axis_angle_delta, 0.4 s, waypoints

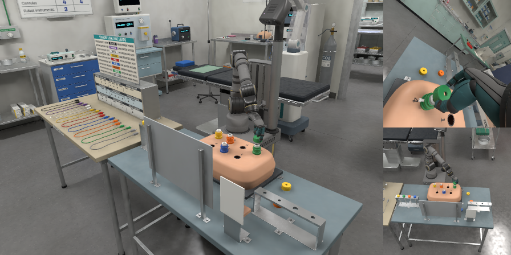R 308 324 195, 0 0 -100, 50 87 0, 21, tips 13 16 104, 12 61 105, 6 38 53. Base. Camera 1272 984 757, -60 -69 -40, -74 67 -4

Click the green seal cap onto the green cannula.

position: 0.1 -0.2 -1.1; rotation: -0.89 0.20 -0.41 0.3; gripper: 0.6; thumb: 0.1 1.7 -0.3; index: 0.2 -1.6 -0.4; middle: 0.0 0.0 0.0
base: 0.0 0.0 0.0
